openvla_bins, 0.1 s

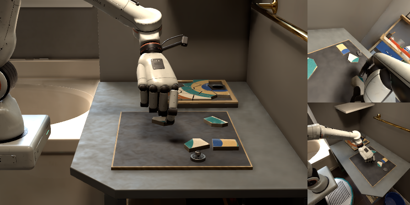R 33 52 1381, 0 95 32, 22 31 -92, 20, tips 24 38 155, 24 96 157, 9 62 90, -14 59 81, -31 59 73. Base. Camera 535, 0 -95 -32

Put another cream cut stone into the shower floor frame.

130 120 145 128 114 123 10 128 128 128 128 128 128 128 128 128 128 128 128 128 128 128 128 128 128
